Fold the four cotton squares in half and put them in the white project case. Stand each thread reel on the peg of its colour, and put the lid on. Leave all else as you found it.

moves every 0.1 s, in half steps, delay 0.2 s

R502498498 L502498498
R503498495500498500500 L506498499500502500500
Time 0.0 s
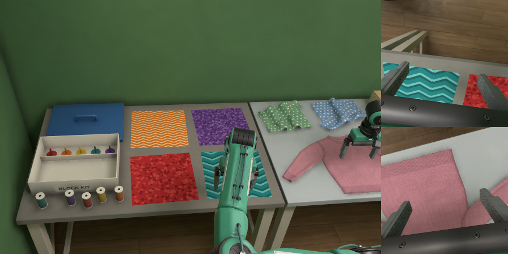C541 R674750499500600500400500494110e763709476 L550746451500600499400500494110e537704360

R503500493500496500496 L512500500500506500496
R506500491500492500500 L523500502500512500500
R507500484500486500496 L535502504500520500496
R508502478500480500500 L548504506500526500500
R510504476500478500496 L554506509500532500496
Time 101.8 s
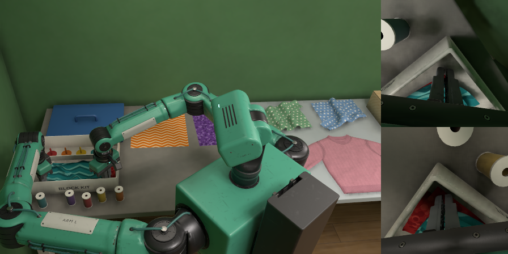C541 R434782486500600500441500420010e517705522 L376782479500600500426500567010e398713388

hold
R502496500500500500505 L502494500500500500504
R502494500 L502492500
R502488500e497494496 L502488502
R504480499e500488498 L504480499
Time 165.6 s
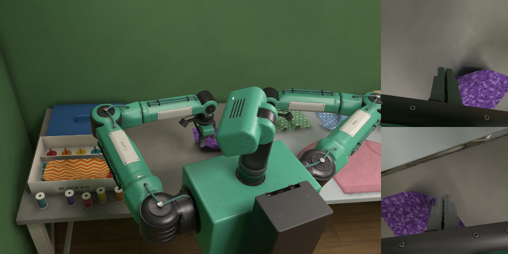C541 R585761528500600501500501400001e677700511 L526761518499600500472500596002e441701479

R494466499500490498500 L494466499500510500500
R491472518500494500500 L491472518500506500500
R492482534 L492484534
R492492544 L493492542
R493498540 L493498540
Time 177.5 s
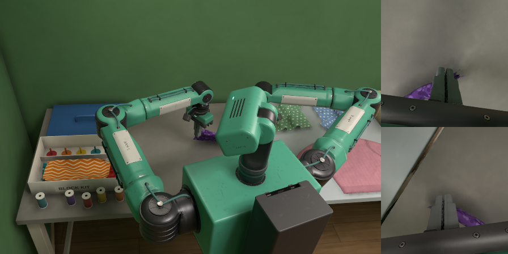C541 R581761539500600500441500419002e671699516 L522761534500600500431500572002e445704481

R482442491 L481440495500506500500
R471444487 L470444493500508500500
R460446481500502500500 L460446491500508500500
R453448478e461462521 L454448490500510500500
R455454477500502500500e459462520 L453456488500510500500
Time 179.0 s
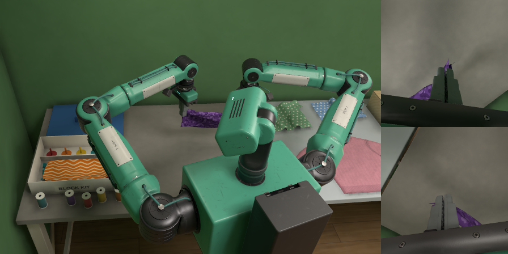C541 R565734533500600500441500419002e658684523 L506734532500600500441500581002e434690473

hold
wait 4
B500500501
B500500509
B500500525
R497498496 B500500542
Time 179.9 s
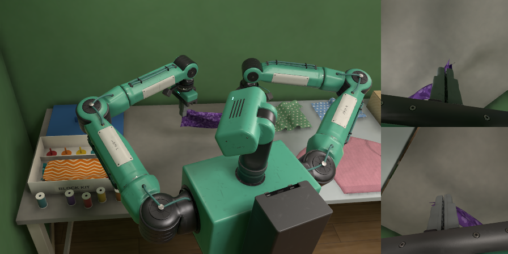C541 R565734533500600500441500419002e657684523 L506734532500600500441500581002e434690472

B500500554
B500500561
B500500561
B500500556
B500500545
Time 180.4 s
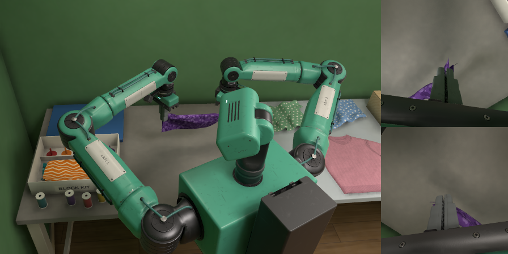C541 R543734532500600500455500411002e635684538 L484734522500600500429500570002e424690451

B500500530
B500500513
hold
hold
hold
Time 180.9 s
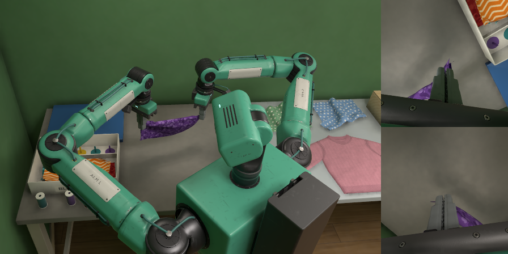C541 R524734529500600500469500405002e615684548 L468734510500600500419500559002e418690432

hold
hold
hold
hold
hold
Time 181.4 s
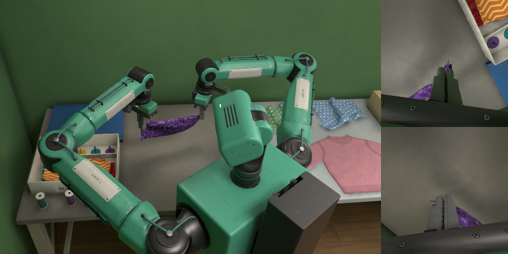C541 R525734529500600500468500405002e615684548 L468734511500600500419500559002e418690432

R493498495 L493498495
R482498491 L482498493
R467498486500502500500 L466498490500502500500
R452498480500504500500 L451498486500504500500
R441498478500504500500 L438498485500504500500
R435496475500504500500 L432500484500504500500
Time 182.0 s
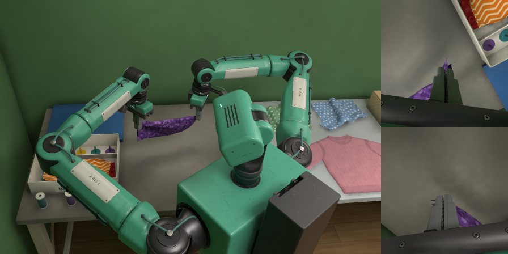C541 R519734528500600500467500406002e611683549 L463734509500600500420500560002e416690430

R432496473500504500500e421482500 L430500484502504500500
R432498473500504500500e424482497 L430498482502504500500
R433498475500504500500e424488495 L432496482500504500500
R435500475500504500500e426492493 L432498484500504500500
R435500475500504502500 L430498484500504500500
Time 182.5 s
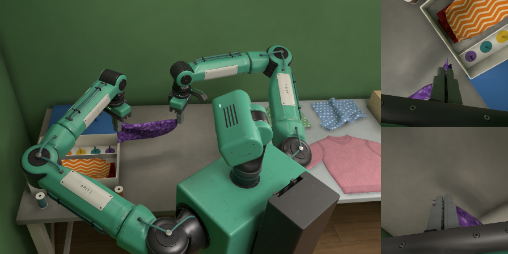C541 R501734521500600500463500407002e591679549 L443734506500600500423500563002e410692420

R435498475500504502500 L430498484500504502500e487500474
R435496475500504500500 L432498484500504502500e490496477
R433498475500504500500 L432496484500504500500
R433498475500504502500 L432498484500506500500
R433498475500504502500 L432498486
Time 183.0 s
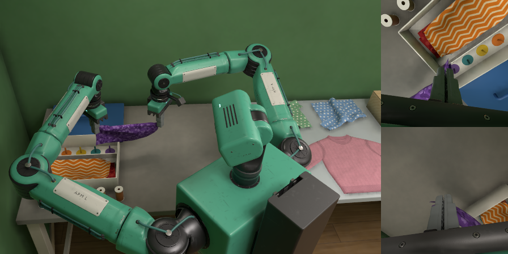C541 R482734515501600500460500409002e571676546 L424734502500600500425500567002e405693411

R435500475500504502500 L434498485500504502500
R437500475500504502500e432498471 L432498484500504502500
R435498477502504500500 L432498484500504500500
R435496477502506500500 L434498483500504500500
R435498475 L434498485500504500500
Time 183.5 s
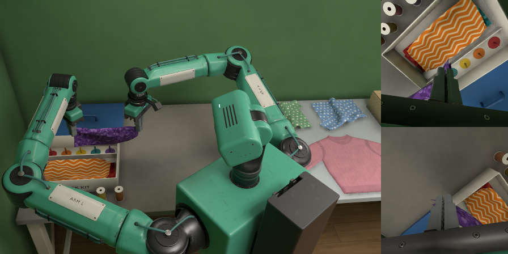C541 R463734509500600500456500410002e552676540 L404734498500600500428500570002e403695405

R435498477500504502500 L435498487500504502500e500498498
R435498477500504502500 L434498485500504502500e500496500
R437498477500504502500 L434496485500504502500e501498506
R444500480500504502500 L441496486500504502500
R454498484500504502500 L454496490500504500500
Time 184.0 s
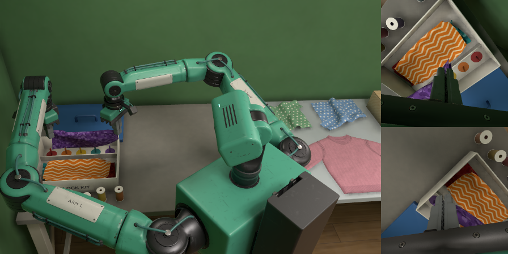C541 R444733502501600500452501412002e534677530 L385734494500600500431500573002e402695403

R469498487 L468496493
R482498493 L481496495500502502500
R493498497
Re493498493
hold
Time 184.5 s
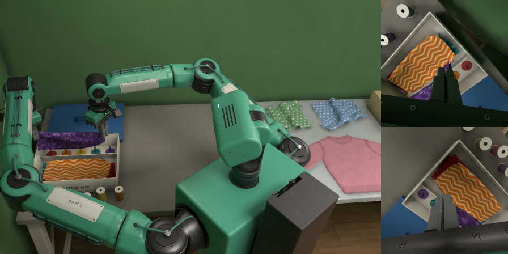C541 R433734499500600500450500413002e524679522 L374734491500600500433500575002e402695403

hold
hold
L502498500
R504498501
hold
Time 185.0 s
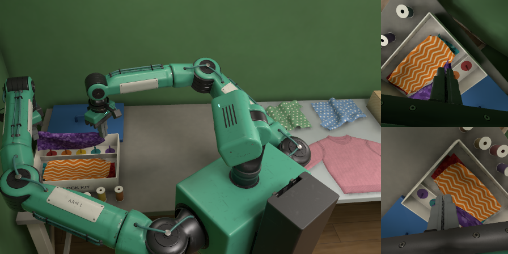C541 R433734499500600500450500413002e524678521 L374734492500600500433500575002e402695403

R504498501
hold
R504498499
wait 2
R503504506 L503504506
R502512514 L502512514
R500522522 L500520520
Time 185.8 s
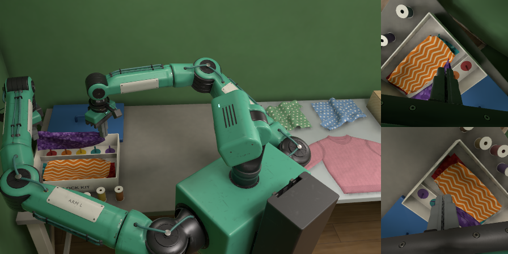C541 R433734499500600500450500413002e524678521 L374734492500600500433500575002e402695403

R499528527 L498526525
R499528527500502500500 L499530529
R501528526 L501528528
R500528524 L500526522
R502528520 L501526518
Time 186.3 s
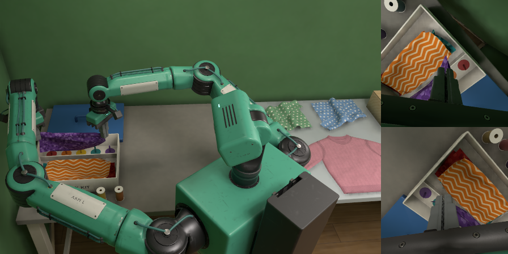C541 R432740505500600500450500414002e524683523 L373741498500600500433500575002e404698409

R503526506 L501526506
R503524493500502500500e493512497 L503524493500498500500
R503522485e493508495 L505522485500496500500
R505522483500502500500 L505522483e494510489
R505522481 L505522481e493508485
